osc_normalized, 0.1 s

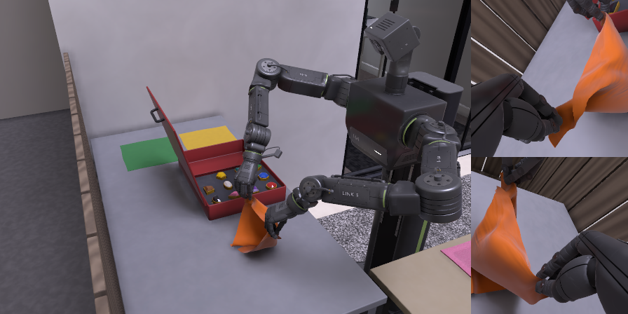R 546 -43 168, 2 2 -100, 74 68 3, 0, tips 13 32 105, 19 43 106, 3 40 105, -11 38 102, -23 39 92. L 540 142 163, 2 -1 -100, -84 54 -3, 0, tips 11 -38 104, 18 -41 105, 4 -43 107, -11 -38 103, -23 -40 92. Base. Camera 978 946 951, -31 -80 -51, -93 37 -2

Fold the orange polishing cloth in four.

[0.000, 0.000, 0.000, 0.000, 0.000, 0.000, 1.00, 0.000, 0.000, 0.000, 0.000, 0.000, 0.000, 0.000, 0.000, 0.000, 0.000, 0.000, 0.000, 0.000, 0.000, 0.000, 0.000, 0.000, 0.000, 0.000, 0.000, 0.000, 0.99, 0.000, 0.000, 0.000, 0.000, 0.000, 0.000, 0.000, 0.000, 0.000, 0.000, 0.000, 0.000, 0.000, 0.000, 0.000, 0.000, 0.000, 0.000]
